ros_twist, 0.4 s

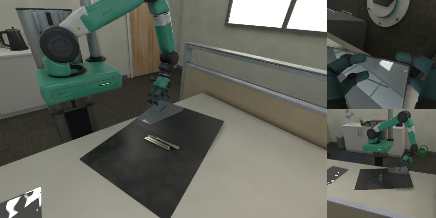R 173 354 11, 14 -40 -91, -30 86 -42, 48, tips 18 -32 130, 18 32 131, -18 32 130, -18 -31 130. Camera 788 -96 447, -67 54 -52, 61 79 3

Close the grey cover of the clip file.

twist: {linear: {x: 0.053, y: -0.060, z: 0.214}, angular: {x: 0.11, y: 0.05, z: 0.00}}
gripper: {position: 0.048}
thumb: {thumb_x: 0.000, thumb_y: 0.000, thumb_z: 0.000}
index: {index_x: 0.000, index_y: 0.000, index_z: 0.000}
middle: {middle_x: 0.000, middle_y: 0.000, middle_z: 0.000}
ring: {ring_x: 0.000, ring_y: 0.000, ring_z: 0.000}
